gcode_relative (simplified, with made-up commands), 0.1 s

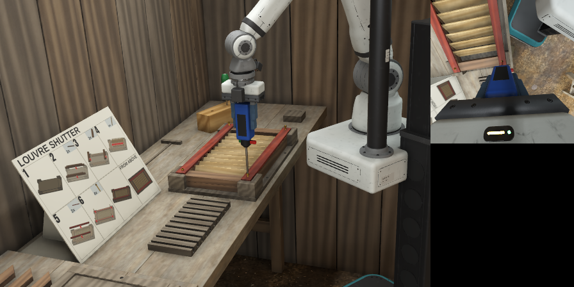R 177 402 221, 0 0 -100, -86 -50 0, 42. Base. Camera -1087 1289 769, 79 -49 -36, -55 -83 -7

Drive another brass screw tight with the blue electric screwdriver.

G91 G1 X0.0 Y0.3 Z-0.5 A0.0 B0.0 C0.0 S30.0
